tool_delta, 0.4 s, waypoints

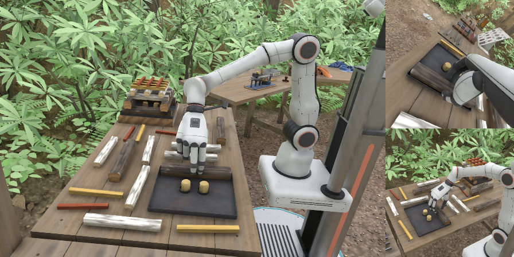R 51 550 857, 1 100 -1, -5 -1 -100, 40, tips 22 38 176, 33 99 177, 9 99 177, -14 59 80, -31 59 73. Base. Camera 600, 3 42 91, 100 -6 0

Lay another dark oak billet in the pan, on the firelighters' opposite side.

R498460460499500516513t500492501i500504500m500505501r500498509l502495508 B500500500
